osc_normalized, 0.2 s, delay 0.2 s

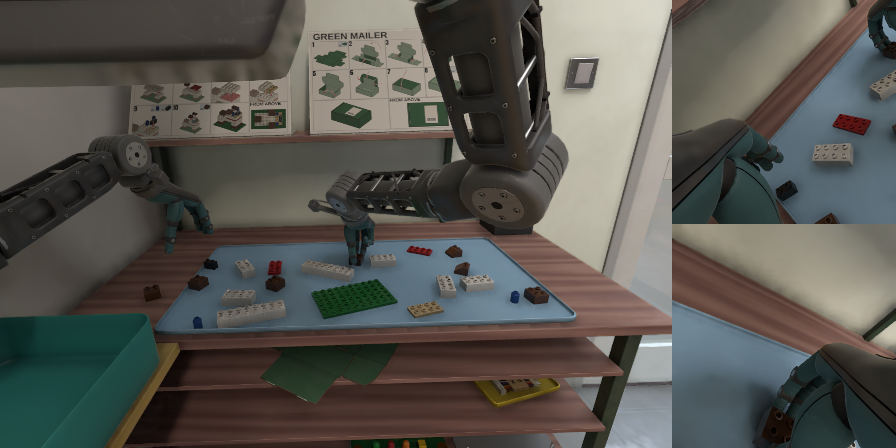R 535 -263 26, 0 0 -100, 91 -42 0, 29, tips 15 24 125, 24 67 126, 6 68 125, -10 40 66. L 456 117 127, 0 0 -100, -91 42 1, 96, tips 15 12 123, 21 -106 124, 4 -106 125, -13 -107 122. Base. Camera -257 -168 399, 94 -5 -34, -7 -100 -3

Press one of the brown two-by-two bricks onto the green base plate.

[0.000, 0.000, 0.031, 0.000, 0.000, 0.000, 0.75, 0.000, 0.000, 0.000, -0.001, -0.007, -0.003, 0.001, -0.008, -0.008, 0.000, 0.000, -0.016, 0.000, 0.000, 0.000, 0.000, 0.000, 0.000, -1.00, 0.000, 0.000, 0.000, 0.000, 0.000, 0.000, 0.000, 0.000, 0.000, 0.000, 0.000, 0.000, 0.000, 0.000, 0.000]
